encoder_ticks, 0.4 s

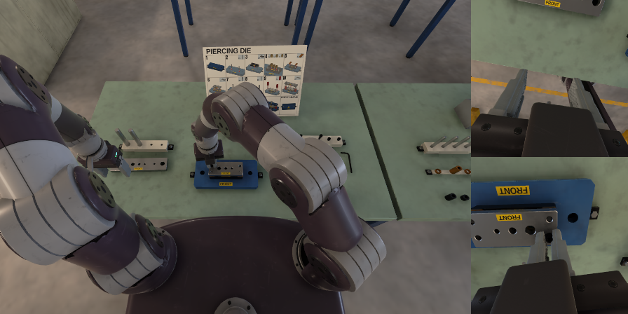R joints -38 51 28 73 0 29 -150, 412 87 944, 0 0 -100, -14 99 0, 11. L joints 35 12 43 100 -1 26 -34, 328 378 1054, -1 0 -100, 0 -100 0, 63. Torso joints 868. Base. Head -1 61. Camera 8 2 1726, 48 -1 -88, -1 -100 0
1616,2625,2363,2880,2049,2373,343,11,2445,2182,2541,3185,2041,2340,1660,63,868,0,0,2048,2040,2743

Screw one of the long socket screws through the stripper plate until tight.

1616,2623,2366,2882,2050,2369,475,0,2444,2181,2541,3186,2041,2339,1660,63,868,0,0,2048,2039,2743
